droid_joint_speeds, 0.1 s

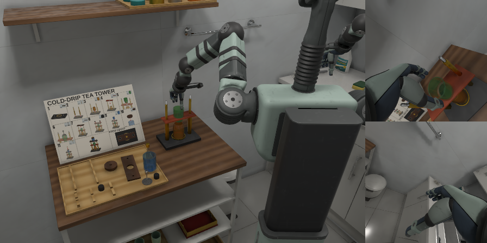R joints 163 52 57 126 75 -16 -20, 419 -238 427, 0 0 -100, 100 0 0, 81, tips 13 -10 103, 18 89 104, 3 90 105, -11 90 102. L joints 128 -8 -46 114 -34 15 14, 497 395 212, 1 -2 -100, -91 -41 0, 67, tips 13 1 105, 20 -79 105, 5 -79 105, -8 -34 55. Torso joints 758. Base. Camera -768 360 879, 85 1 -52, 1 -100 0

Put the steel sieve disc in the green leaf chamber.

[0.01, 0.00, 0.00, 0.01, 0.00, 0.00, 0.01, 0.00, 0.000, 0.000, 0.000, 0.000, 0.000, 0.000, 0.000, 0.000, 0.000, 0.000, 0.000, 0.000, 0.29, 0.03, -0.17, 0.12, -0.15, -0.21, -0.22, 0.23, -0.001, -0.030, 0.000, 0.000, 0.034, 0.000, 0.001, 0.034, 0.000, 0.000, 0.000, 0.000, 0.001, 0.000, 0.000, 0.00]
